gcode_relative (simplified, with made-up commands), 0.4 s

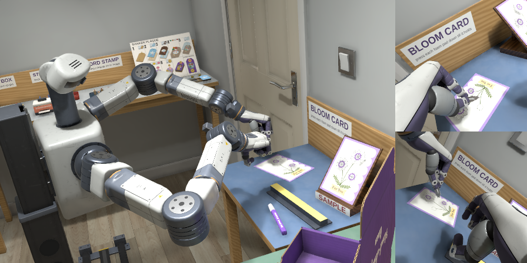R 563 -264 123, 29 18 -94, 94 15 32, 17, tips 17 25 106, 17 70 107, 6 43 74, -10 40 66, -21 39 60. L 678 -153 106, 9 -35 -93, -91 35 -22, 0, tips 15 -39 125, 17 -49 125, 6 -45 63, -10 -42 56, -22 -41 52. Base. Camera -103 -1329 757, 37 85 -38, 88 -45 -13

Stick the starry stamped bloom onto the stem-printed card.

T1 G91 G1 X-6.5 Y-32.8 Z-5.4 A-6.0 B8.2 C7.0 S17.3
T2 G91 G1 X12.7 Y-17.7 Z-13.7 A7.0 B-10.4 C-9.6 S0.2
